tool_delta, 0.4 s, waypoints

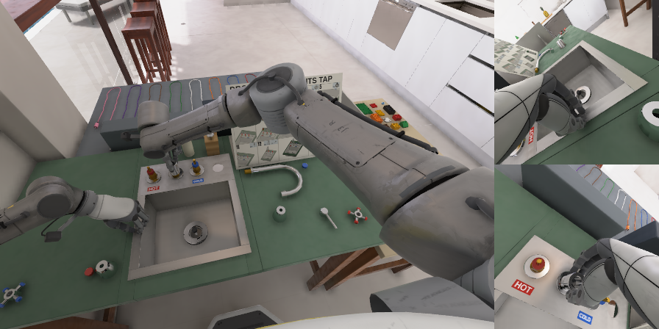R -264 586 490, 5 95 -31, -15 31 94, 31, tips 15 26 134, 26 73 135, 7 74 135, -11 44 64. L -336 626 271, 1 100 0, -98 1 -21, 5, tips 17 -40 135, 26 -61 136, 7 -61 135, -11 -44 71. Base. Head -12 50. Camera 1496, 0 77 64, 100 0 0

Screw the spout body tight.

R499500500501530593485t502517495i499494499m500491497r500501497 L501501506499500500503t500500500i501494502m500500500r500500500 B500500500 E499499
